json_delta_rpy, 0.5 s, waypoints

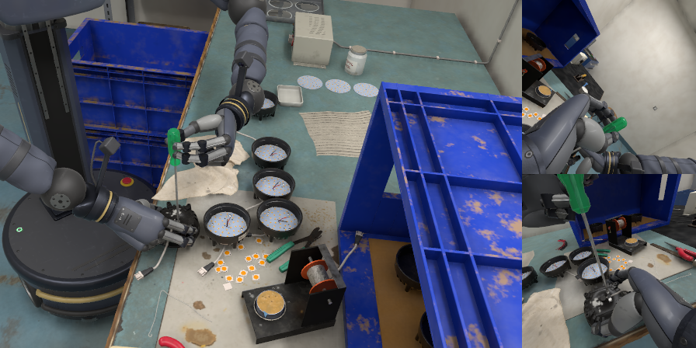R 593 -27 30, -13 69 -71, 98 19 0, 78, tips 17 0 125, 24 91 125, 7 95 125, -10 43 56, -22 41 51. L 604 -19 228, -18 -98 1, -98 18 1, 14, tips 15 -31 125, 25 -59 125, 7 -59 124, -10 -43 55, -22 -42 51. Camera 1139 -360 743, -52 53 -67, 65 75 9

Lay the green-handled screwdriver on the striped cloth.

{"right": {"position": {"x": 1.8, "y": -2.1, "z": -1.8}, "rotation": {"roll": -0.1, "pitch": -0.3, "yaw": 0.3}, "grip": 0.66, "thumb": {"thumb_x": -3.1, "thumb_y": 20.0, "thumb_z": -1.0}, "index": {"index_x": -0.4, "index_y": -9.5, "index_z": 0.0}, "middle": {"middle_x": 0.1, "middle_y": -8.5, "middle_z": -0.5}, "ring": {"ring_x": -0.3, "ring_y": -0.6, "ring_z": 0.3}, "little": {"little_x": 0.4, "little_y": 0.0, "little_z": -0.1}}, "left": {"position": {"x": -0.4, "y": 0.8, "z": -4.9}, "rotation": {"roll": 0.6, "pitch": -0.4, "yaw": 15.2}, "grip": 0.00, "thumb": {"thumb_x": -1.1, "thumb_y": -36.0, "thumb_z": -18.0}, "index": {"index_x": -3.6, "index_y": 11.7, "index_z": -5.0}, "middle": {"middle_x": -1.0, "middle_y": 11.0, "middle_z": -4.0}, "ring": {"ring_x": -0.2, "ring_y": -0.3, "ring_z": -0.2}, "little": {"little_x": 0.5, "little_y": 0.7, "little_z": 0.8}}}
